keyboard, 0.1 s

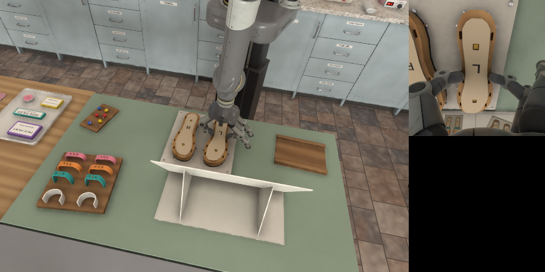R 108 801 720, 0 100 2, 98 1 -21, 49, tips 0 -38 159, 30 118 162, 0 35 161, -30 114 165. Base. Camera 847, 4 75 66, 100 -6 0

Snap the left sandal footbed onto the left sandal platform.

> a2 r2 s4 index 0 1 -1
